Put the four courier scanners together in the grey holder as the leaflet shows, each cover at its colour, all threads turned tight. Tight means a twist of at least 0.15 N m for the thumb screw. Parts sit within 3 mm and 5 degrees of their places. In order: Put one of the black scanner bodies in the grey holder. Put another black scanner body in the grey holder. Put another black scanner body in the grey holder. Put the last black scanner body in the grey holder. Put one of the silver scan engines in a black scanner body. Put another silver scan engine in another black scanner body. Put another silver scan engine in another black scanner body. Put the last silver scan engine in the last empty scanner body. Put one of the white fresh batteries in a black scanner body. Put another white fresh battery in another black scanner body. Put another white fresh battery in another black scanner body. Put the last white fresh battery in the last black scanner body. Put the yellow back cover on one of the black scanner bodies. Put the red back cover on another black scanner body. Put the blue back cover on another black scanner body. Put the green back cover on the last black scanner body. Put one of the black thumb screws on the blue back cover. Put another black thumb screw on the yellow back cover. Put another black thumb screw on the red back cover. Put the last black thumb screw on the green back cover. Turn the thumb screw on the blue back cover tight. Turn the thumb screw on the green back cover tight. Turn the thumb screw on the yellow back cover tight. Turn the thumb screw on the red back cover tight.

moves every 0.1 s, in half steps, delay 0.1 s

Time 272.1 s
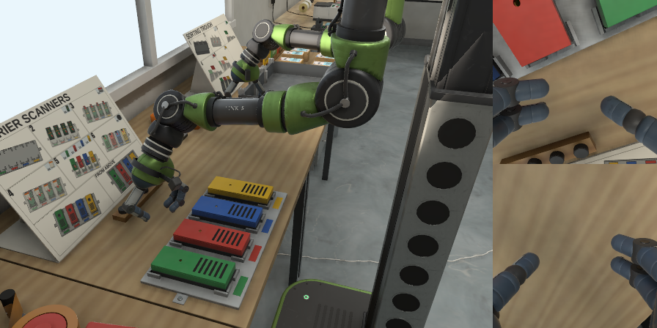C531 R499630559500600500598500520067t500457645i512542647m488542646e584561511 L450639429499600499424499435040t500529630i512472631m488472631e542561412

L453498562500532500500t500497499i500502499m500502499
L453498562500532500500t500494498i500505499m500505499
L455498563502532501500t500499499i500501499m500501499
L455500563502532501500t500498499i500502499m500502499
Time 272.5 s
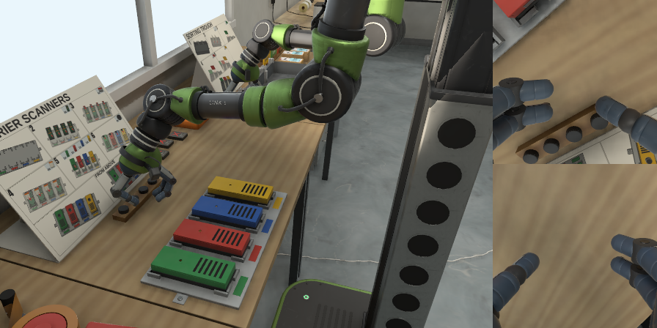C531 R499630559500600500598500520067t500457645i512542647m488542646e584561511 L441639440500600499412499452033t500525629i512475630m488475630e533560416

L453506562502532501500t500500501i500501500m500501500
L453512562500532500500
L459520554500528500500
L469522543502524501500
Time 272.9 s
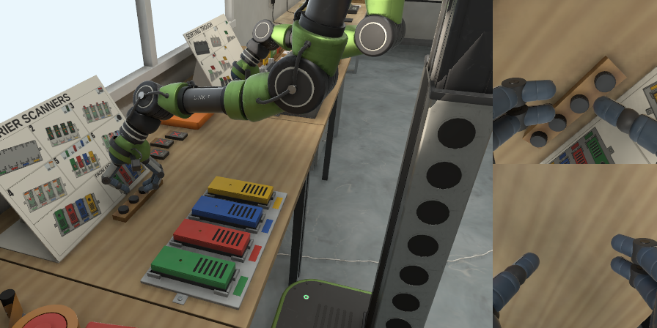C531 R499630559500600500598500520067t500457645i512542647m488542646e584561511 L432641453500600499404500473031t500524629i512476630m488476630e521558423

L480516528502516501500
L490506515
L497500505500504500500
hold
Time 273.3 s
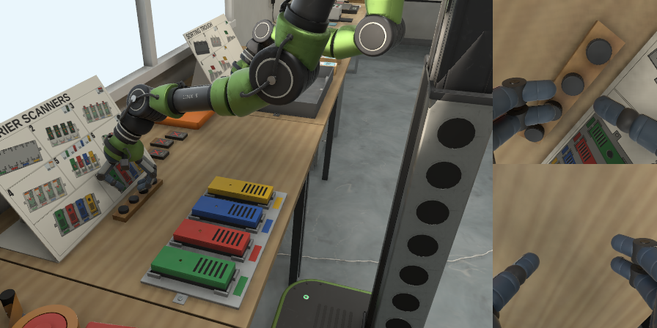C531 R499630559500600500598500520067t500457645i512542647m488542646e584561511 L428644459500600500402500482031t500524630i512476630m488476630e517557425

L500498500
hold
hold
L501514498
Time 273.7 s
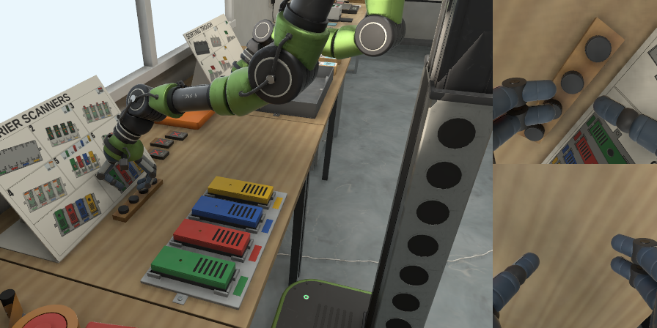C531 R499630559500600500598500520067t500457645i512542647m488542646e584561511 L428644459500600499402500483031t500524630i512476630m488476630e517556425

L502528501503500499500
L503540499
L502542501
L503532499
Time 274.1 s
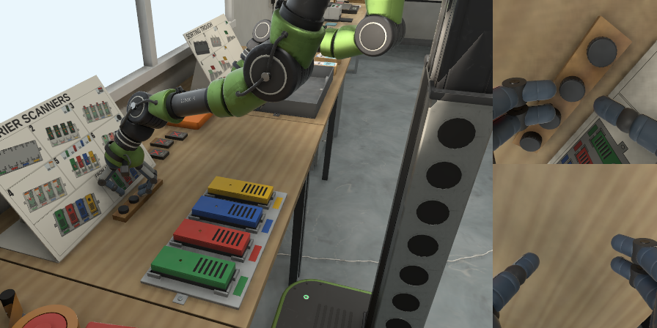C531 R499630559500600500598500520067t500457645i512542647m488542646e584561511 L428649459500600500401501483031t500524630i512476630m488477630e515556426

L501518498
L503506499
hold
hold
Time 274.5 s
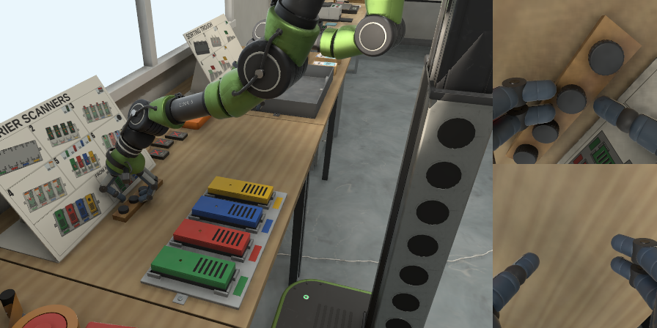C531 R499630559500600500598500520067t500457645i512542647m488542646e584561511 L428653459500600501402501483031t500524630i512476630m488477630e512555427

Lt500495500i500505500m500504500
hold
Lt500495500i500505500m500504500
Lt500495500i500505500m500504500
Lt500496500i500505500m500504500
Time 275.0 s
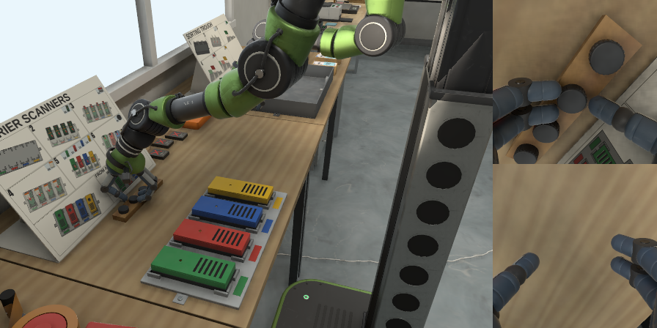C531 R499630559500600500598500520067t500457645i512542647m488542646e584561511 L428653459500600501402500483021t500519630i512482630m488481630e512555427

Lt500497500m500504500
Lt500499499i500501500m500499500
Lt500498498i500501499m500499500
Lt500497499i500502499m500501500
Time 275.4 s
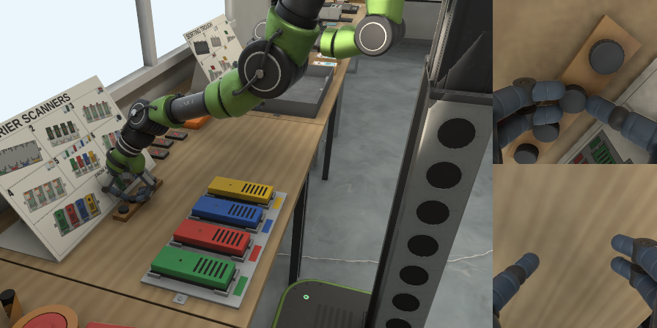C531 R499630559500600500598500520067t500457645i512542647m488542646e584561511 L428652459500600501402500483017t500517630i512483631m488483630e512555427

L501496498500500496500t500497499
L501490498i500503499
L503482499502500496500
L503474499
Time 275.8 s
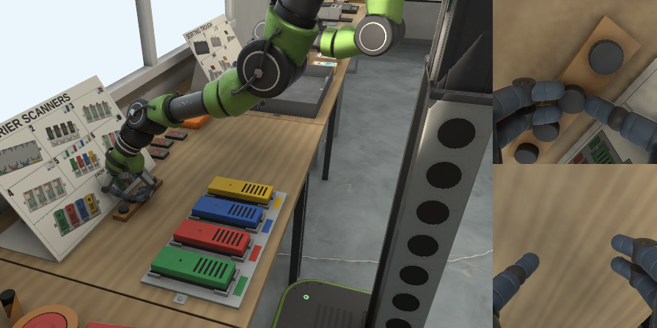C531 R499630559500600500598500520067t500457645i512542647m488542646e584561511 L428652459502600501402502483016t500516629i512483631m488483631e512554427

L503466499
L516460494
L543456489
L576460481498498499500
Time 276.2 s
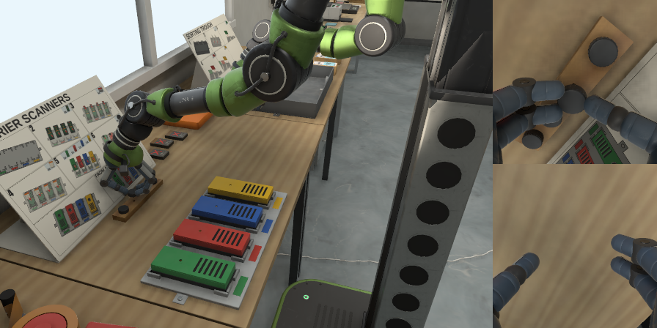C531 R499630559500600500598500520067t500457645i512542647m488542646e584561511 L428646459503600501402503483016t500516629i512483631m488483631e515556425

L608470474
L628480468
L638490466
L641500465500498500500
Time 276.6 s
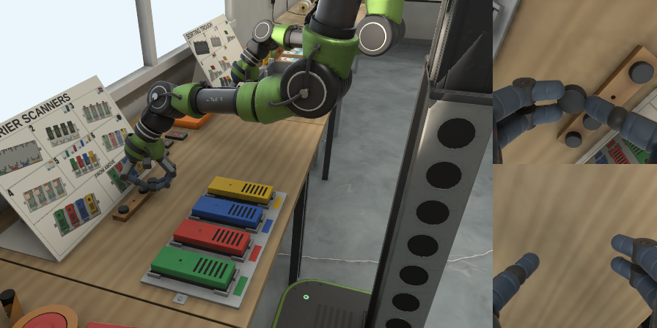C531 R499630559500600500598500520067t500457645i512542647m488542646e584561511 L445640455503600501402503482016t500516629i512483631m488483631e533560417

L640508467
L628514468
L610516473
L581514479
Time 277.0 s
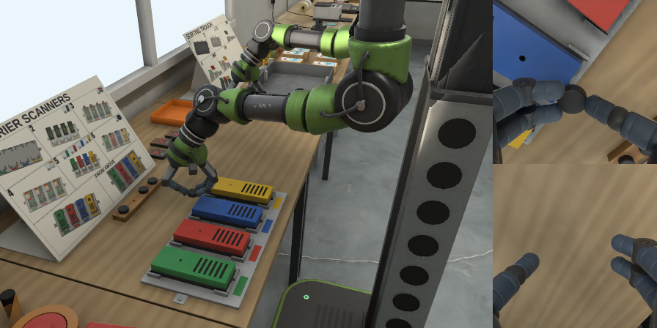C531 R499630559500600500598500520067t500457645i512542647m488542646e584561511 L470641449502600500402502481016t500516629i512483631m488483631e553560404

L551508487
L526502492
hold
hold
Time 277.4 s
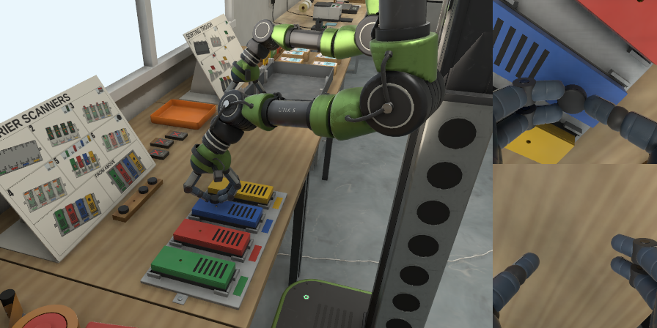C531 R499630559500600500598500520067t500457645i512542647m488542646e584561511 L481643446502600501402502481016t500516629i512483631m488483631e560558397

hold
L502502501
L501506503
L501510503
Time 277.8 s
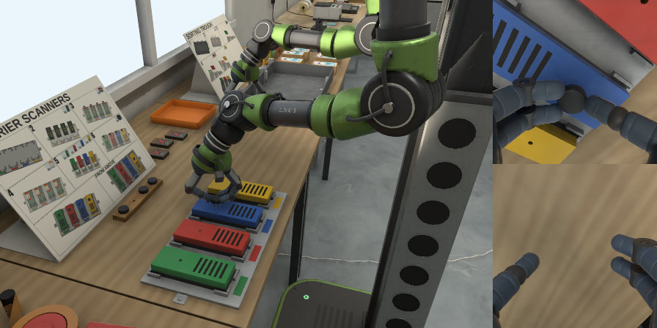C531 R499630559500600500598500520067t500457645i512542647m488542646e584561511 L481643446503600501402503481016t500516629i512483631m488483631e560558397

L502512501
L502512501
L503510499
L503506499
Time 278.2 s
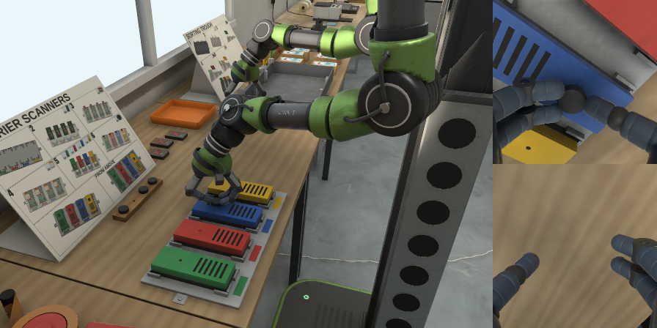C531 R499630559500600500598500520067t500457645i512542647m488542646e584561511 L481645446503600501402503481016t500516629i512483631m488483631e559558398

hold
L503502499
hold
hold
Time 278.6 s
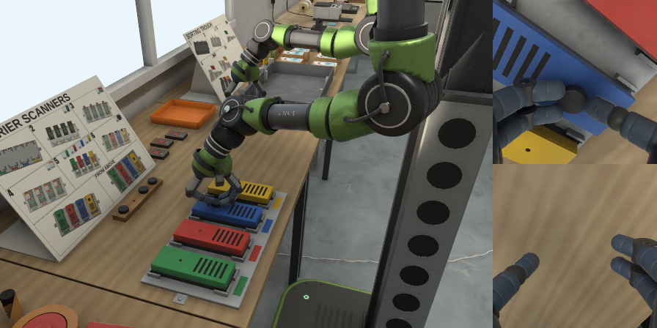C531 R499630559500600500598500520067t500457645i512542647m488542646e584561511 L481646446503600501402503481016t500516629i512484631m488483631e559558398

Lt500499500i500502499m500501499
Li500501500
Lt500501500i500499500m500499500
Lt500502499i500497500m500497500
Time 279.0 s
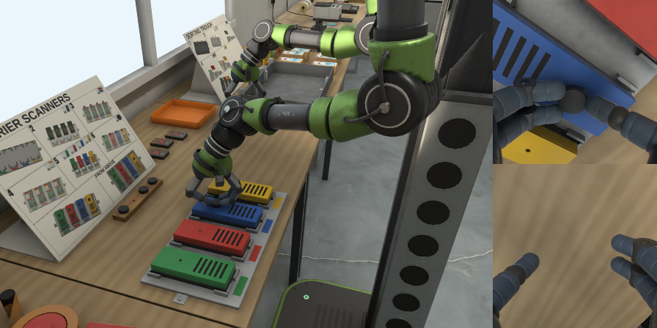C531 R499630559500600500598500520067t500457645i512542647m488542646e584561511 L481646446503600501402503481017t500518630i512483630m488483630e559558398

Lt500503499i500496500m500496500
L500500500t500504499i500495500m500495500
L500498500t500507500i500494500m500495500
L500492500
L503480499
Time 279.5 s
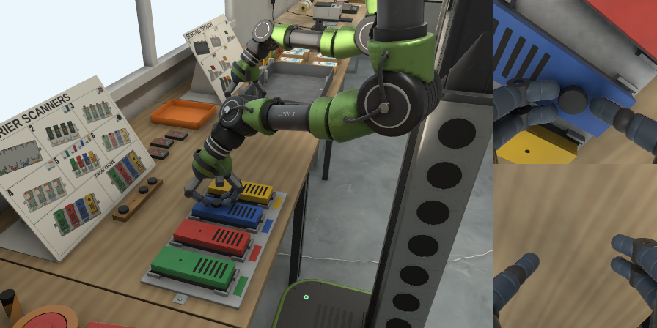C531 R499630559500600500598500520067t500457645i512542647m488542646e584561511 L481646446503600500402503481027t500522629i512478630m488478630e559559398

L499466502
L480458515
L453454533
L421460558
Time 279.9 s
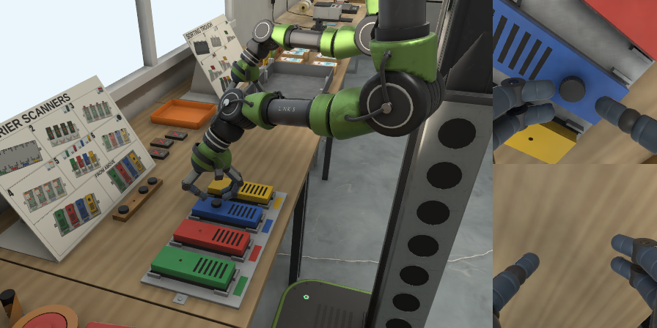C531 R499630559500600500598500520067t500457645i512542647m488542646e584561511 L479640448503600501402503481033t500526629i512476630m488476630e557559399

L398470573499500502500
L385484583
L383494584499502502500
L383510586
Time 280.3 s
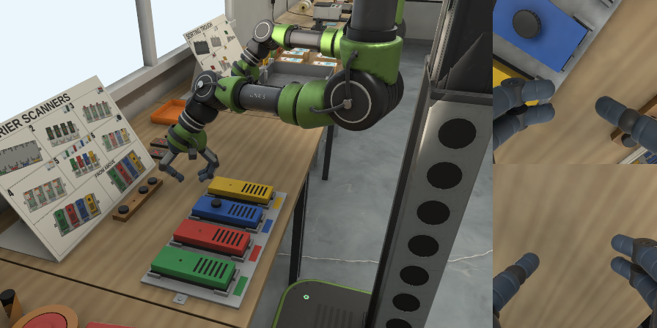C531 R499630559500600500598500520067t500457645i512542647m488542646e584561511 L461636461502600500402502481033t500526629i512476630m488476630e540561414

L387524583500502504500
L401536572
L419538559
L449528538
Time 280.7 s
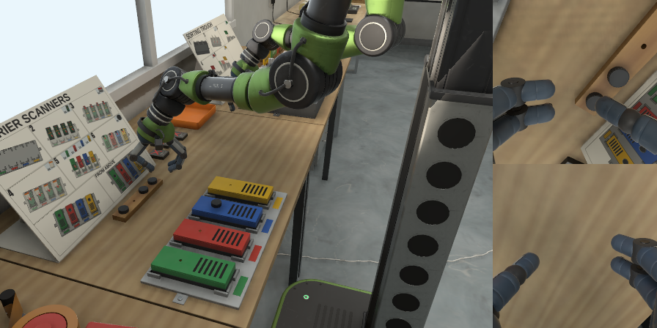C531 R499630559500600500598500520067t500457645i512542647m488542646e584561511 L441641476501600500402501482033t500526629i512475630m488476630e520556430

L473512520
L490502506
hold
hold
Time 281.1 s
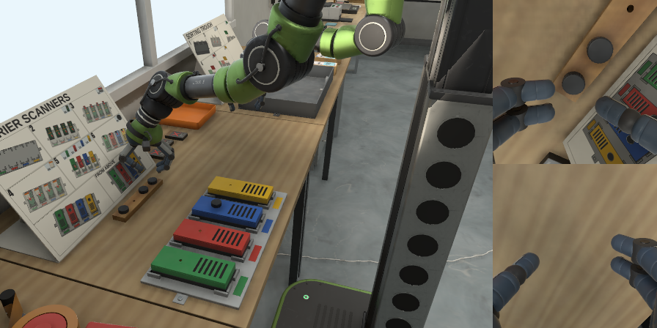C531 R499630559500600500598500520067t500457645i512542647m488542646e584561511 L435644480501600500402501482033t500526629i512475630m488476630e515554433

hold
hold
L502514501499502502500
L502530501t500498500i500502500m500501500
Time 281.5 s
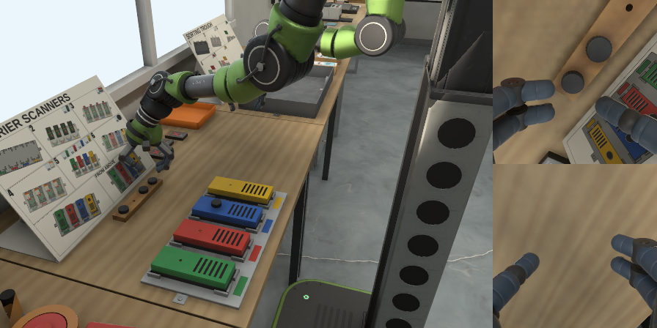C531 R499630559500600500598500520067t500457645i512542647m488542646e584561511 L435644480500600500402500482033t500526629i512475630m488476630e515554434

L503542499t500500501i500500501m500500501
L503542499t500498500i500502500m500502500
L501532498t500499500i500501500m500501500
L501518498i500500499m500500499
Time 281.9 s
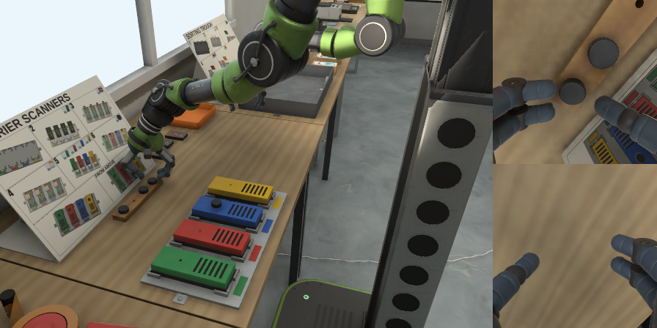C531 R499630559500600500598500520067t500457645i512542647m488542646e584561511 L435650480500600500401500483032t500525630i512476631m488476631e512553436

L500506500m500499500
hold
hold
hold
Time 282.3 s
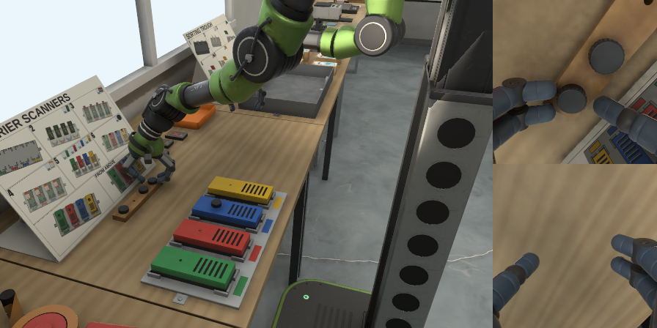C531 R499630559500600500598500520067t500457645i512542647m488542646e584561511 L435653480500600500401499483031t500524630i512476630m488476631e510552437

Lt500495500i500504501m500505500
Li500509501
Lt500495500i500505500m500505500
Lt500495500i500505500m500505500
Lt500496500i500503500m500505500
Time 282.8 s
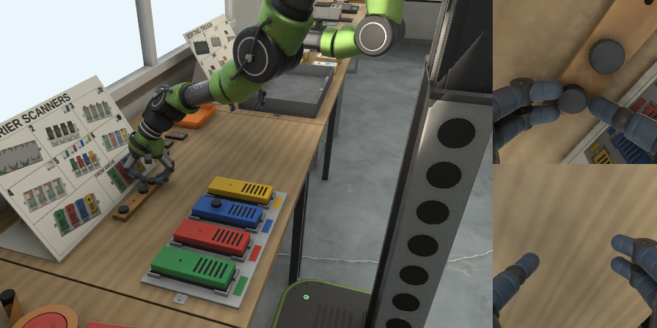C531 R499630559500600500598500520067t500457645i512542647m488542646e584561511 L435653480500600500401499483021t500519629i512482631m488481631e510552437

Lt500499499i500502499m500501499
L502498496501500498500
L501496498503500495500
L501490498t500497499i500504499m500501500
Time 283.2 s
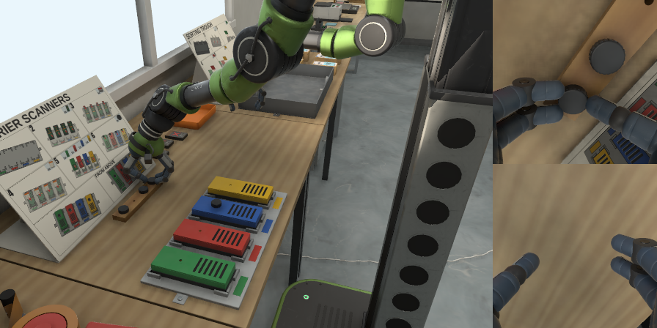C531 R499630559500600500598500520067t500457645i512542647m488542646e584561511 L435653480500600500401500483018t500518629i512483631m488483630e510552437

L503482499500500496500
L503474499
L503466499
L515454496
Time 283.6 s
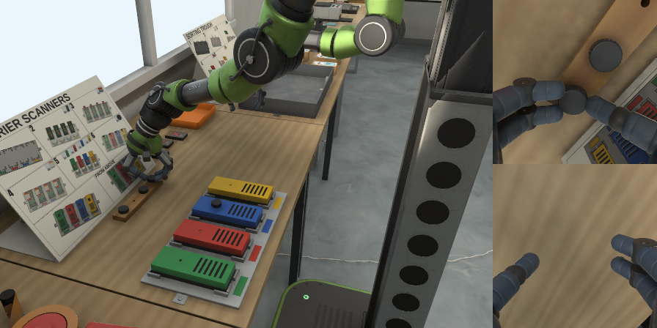C531 R499630559500600500598500520067t500457645i512542647m488542646e584561511 L435649480503600500401503483017t500517629i512483631m488483630e512553436

L540440490
L577440483
L610450475500498500500
L630468469
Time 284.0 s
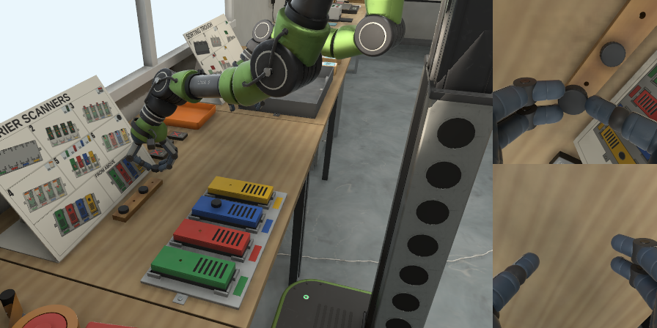C531 R499630559500600500598500520067t500457645i512542647m488542646e584561511 L441641479503600500401503483017t500517629i512483631m488483630e521557430

L637484468500498500500
L639500469
L638516471501498498500
L629528471
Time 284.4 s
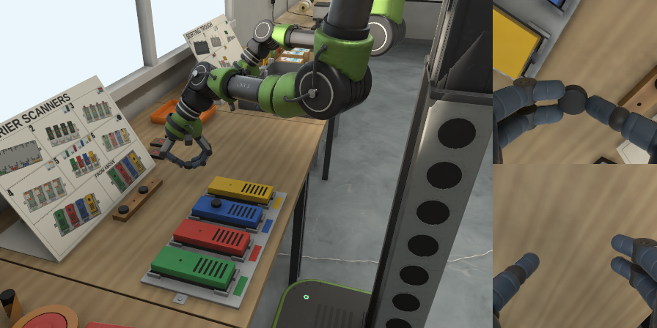C531 R499630559500600500598500520067t500457645i512542647m488542646e584561511 L465637474502600500402502482017t500517629i512483631m488483630e539561415

L610534475
L580530481
L550518488
L526506492
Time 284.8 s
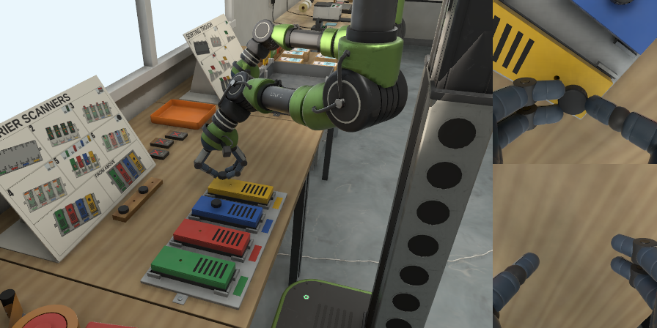C531 R499630559500600500598500520067t500457645i512542647m488542646e584561511 L487642469502600501402502481017t500517629i512483631m488483630e548560403

hold
L505500498
hold
hold
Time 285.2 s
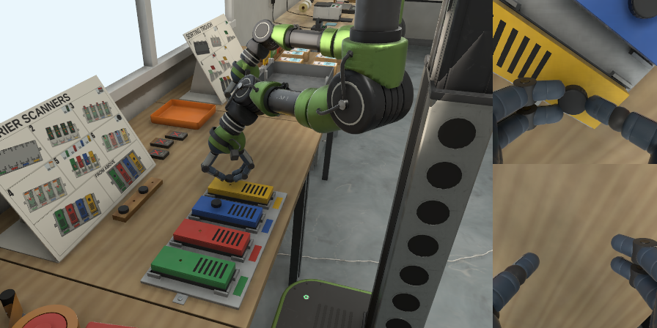C531 R499630559500600500598500520067t500457645i512542647m488542646e584561511 L489643468503600501402503481017t500517629i512483631m488483630e549560402

hold
L502502501
L503506504
L503512504
L502514501
L503514499
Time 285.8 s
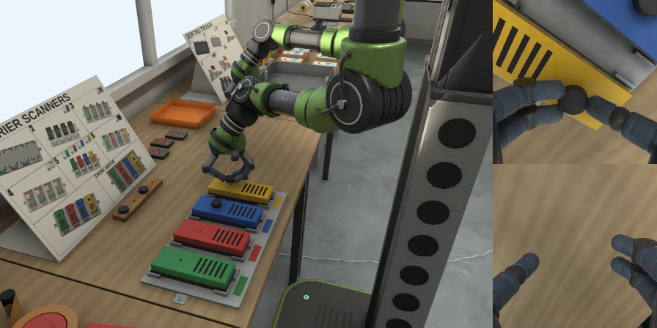C531 R499630559500600500598500520067t500457645i512542647m488542646e584561511 L489644469503600501402503481017t500517629i512483631m488483630e548560402

L501510498
L503506499
hold
L502502501
